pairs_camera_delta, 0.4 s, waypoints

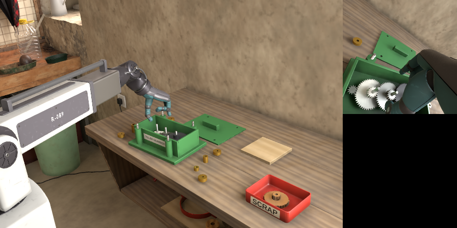R -43 6 1470, 8 90 42, 89 -25 37, 37, tips 15 10 122, 15 87 123, 6 36 87, -9 32 79, -18 33 70. Base. Camera 743, -7 -90 -42

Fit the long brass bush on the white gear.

position x=-63 y=-22 z=+56 rotation rx=+0.1 ry=-1.1 rz=-0.5 grip=-12 thumb thumb_x=+0 thumb_y=+10 thumb_z=+0 index index_x=+0 index_y=-11 index_z=+1 middle middle_x=+0 middle_y=+0 middle_z=+0 ring ring_x=+0 ring_y=-1 ring_z=-1 little little_x=+0 little_y=+0 little_z=+0 | base forward=+0 left=+0 turn_left=+0.0
